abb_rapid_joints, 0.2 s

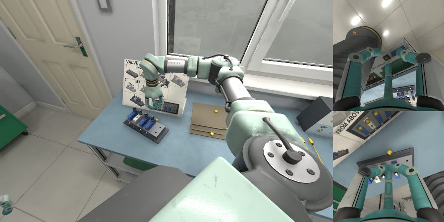R joints 85 49 -90 91 -126 105 36, 530 -310 902, 0 0 -100, -90 44 0, 0, tips 0 -7 145, 7 4 144, -6 4 144. L joints 87 62 -83 126 -128 117 56, 391 290 960, 0 1 -100, 86 51 0, 41, tips 0 28 146, 25 -14 147, -25 -15 147. Torso joints 358. Base. Head -38 46. Camera 90 -49 1394, 55 -43 -72, -61 -79 0
T_ROB_R: MoveAbsJ [84.8,49.2,-89.5,91.1,-126.5,104.7,35.5], vmax, fine, tool0;
T_ROB_R: g_MoveTo 0.0;
T_ROB_R: Set_thumb [0.0,-7.3,144.6];
T_ROB_R: Set_index [6.9,4.0,143.8];
T_ROB_R: Set_middle [-6.4,4.1,143.8];
T_ROB_L: MoveAbsJ [86.8,61.8,-82.6,125.8,-127.7,116.6,55.6], vmax, fine, tool0;
T_ROB_L: g_MoveTo 41.5;
T_ROB_L: Set_thumb [0.0,28.2,146.3];
T_ROB_L: Set_index [25.1,-14.0,146.9];
T_ROB_L: Set_middle [-25.2,-14.8,147.0];
Set_torso [358.0];
Set_base [0.0,0.0,0.0];
Set_head [-37.7,45.7];

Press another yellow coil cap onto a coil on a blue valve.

T_ROB_R: MoveAbsJ [83.8,53.6,-89.1,95.8,-126.7,104.2,37.6], vmax, fine, tool0;
T_ROB_R: g_MoveTo 0.8;
T_ROB_R: Set_thumb [0.0,-6.3,146.6];
T_ROB_R: Set_index [7.9,4.1,146.8];
T_ROB_R: Set_middle [-7.4,4.1,146.8];
T_ROB_L: MoveAbsJ [86.9,61.8,-82.5,126.2,-127.7,116.7,56.0], vmax, fine, tool0;
T_ROB_L: g_MoveTo 41.6;
T_ROB_L: Set_thumb [0.0,28.1,146.3];
T_ROB_L: Set_index [25.0,-13.9,146.9];
T_ROB_L: Set_middle [-25.7,-14.6,146.8];
Set_base [0.1,0.1,-0.1];
